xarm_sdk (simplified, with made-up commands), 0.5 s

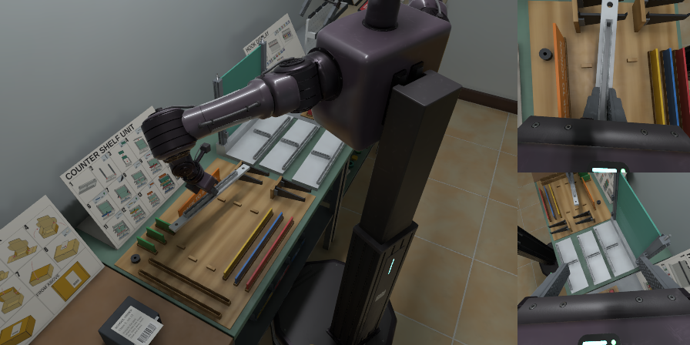R 574 -288 469, -6 64 -77, 100 10 0, 110. L 332 331 137, 6 -46 -89, -96 -26 7, 12. Base. Camera -538 777 1137, 59 -43 -69, -59 -81 0
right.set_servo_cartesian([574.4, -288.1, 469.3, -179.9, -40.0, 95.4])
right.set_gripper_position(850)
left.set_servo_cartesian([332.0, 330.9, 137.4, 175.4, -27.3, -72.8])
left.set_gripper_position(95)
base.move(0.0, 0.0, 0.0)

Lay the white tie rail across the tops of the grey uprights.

right.set_servo_cartesian([575.1, -288.6, 468.8, -179.9, -40.0, 95.5])
left.set_servo_cartesian([377.7, 233.8, 236.5, 171.2, -28.0, -76.2])
left.set_gripper_position(0)
base.move(0.1, -0.1, 0.0)
